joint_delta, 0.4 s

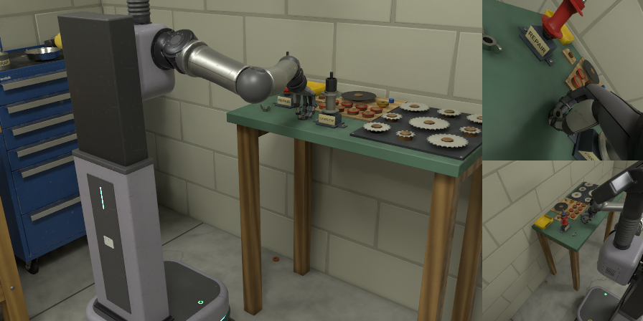R joints 130 106 42 124 -121 -55 30, 415 -334 874, 0 0 -100, 100 -2 0, 17, tips 13 23 104, 17 52 105, 3 53 105, -11 48 102. Torso joints 748. Base. Camera -960 -1235 1390, 70 60 -38, 64 -77 -3

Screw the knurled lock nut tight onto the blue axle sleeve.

R514501543511538451485483t501512497i500492498m500495498r500499500 B500500500
